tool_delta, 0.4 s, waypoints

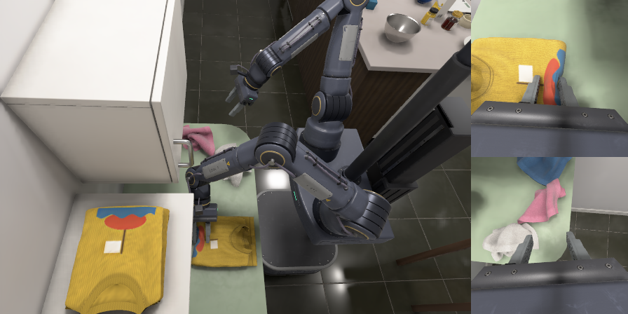R 49 748 677, -49 87 -11, -21 0 98, 59. L -36 915 223, 6 69 -72, -100 9 0, 33. Base. Camera 1735, 8 85 52, 100 -9 0

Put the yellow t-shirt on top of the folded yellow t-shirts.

R500500500 L498493501500500500490 B500500500
